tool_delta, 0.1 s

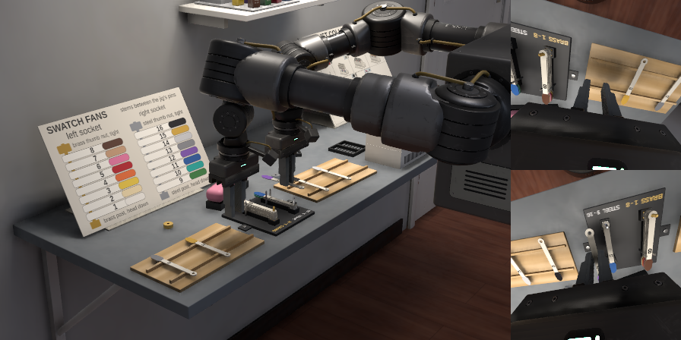R 74 672 1611, 0 100 0, -63 1 -78, 9. L -44 670 1442, 0 100 1, -63 0 -78, 21. Base. Camera 743, 0 37 93, 100 0 0

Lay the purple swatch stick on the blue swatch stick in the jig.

R500513501500500500491 L504560501499501499500 B500500500
